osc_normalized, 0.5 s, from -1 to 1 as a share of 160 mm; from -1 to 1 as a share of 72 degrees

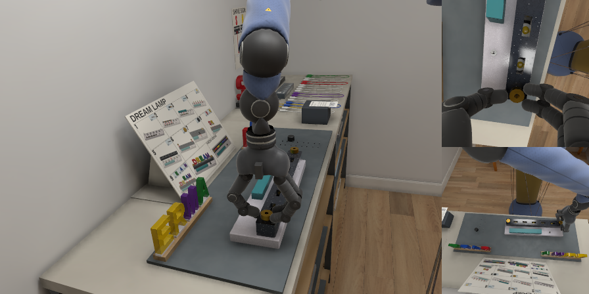R 561 204 937, -1 0 -100, -99 -10 1, 25, tips 0 -24 158, 15 23 160, -15 22 160. Base. Camera 372 836 1392, 37 -84 -39, -92 -37 -9

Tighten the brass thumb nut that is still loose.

[-0.007, 0.008, -0.006, 0.009, -0.001, 0.755, 0.68, 0.000, 0.000, 0.000, 0.000, 0.000, 0.000, 0.000, 0.000, 0.000, 0.000, 0.000, 0.000]
